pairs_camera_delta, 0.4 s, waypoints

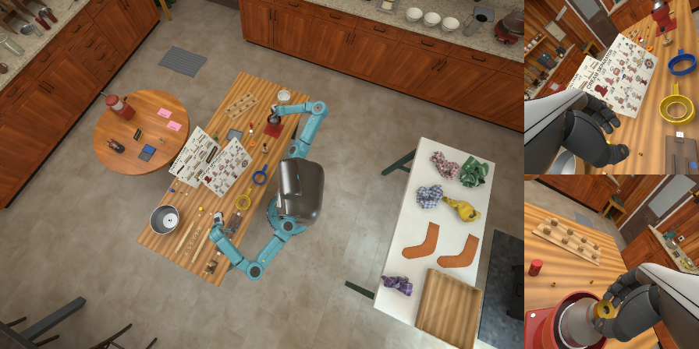R 100 -481 1758, 4 31 95, -30 -91 30, 27, tips 16 26 124, 24 69 126, 6 68 125. L -260 293 1414, 4 31 95, 34 89 -30, 28, tips 15 -26 124, 24 -68 125, 6 -68 125. Base. Camera 1762, -3 -31 -95

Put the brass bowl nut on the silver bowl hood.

R: position x=+0 y=+0 z=+0 rotation rx=+0.5 ry=+4.1 rz=+12.6 grip=-15 thumb thumb_x=+0 thumb_y=+12 thumb_z=-3 index index_x=-1 index_y=-5 index_z=-1 middle middle_x=+0 middle_y=-4 middle_z=-1 | L: position x=+0 y=+0 z=+0 rotation rx=-0.1 ry=+0.0 rz=+0.0 | base forward=+0 left=+0 turn_left=+0.0
